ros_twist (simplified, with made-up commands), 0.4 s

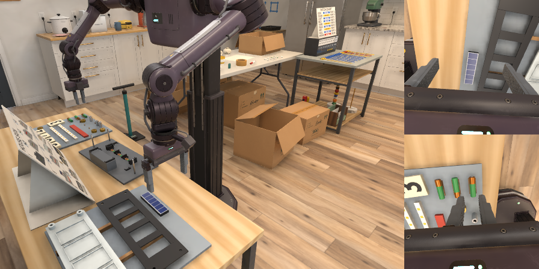R 278 -571 102, 0 0 -100, -100 6 0, 23. L 499 379 156, 0 0 -100, 100 -7 0, 110. Base. Camera 913 873 618, -67 -59 -46, -66 76 -1

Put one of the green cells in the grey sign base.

right_twist: {linear: {x: -0.005, y: 0.005, z: -0.090}, angular: {x: 0.00, y: 0.00, z: 0.00}}
right_gripper: {position: 0.023}
left_twist: {linear: {x: -0.001, y: -0.001, z: 0.001}, angular: {x: 0.00, y: 0.00, z: 0.00}}
left_gripper: {position: 0.110}
cmd_vel: {linear: {x: 0.000, y: 0.000}, angular: {z: 0.000}}
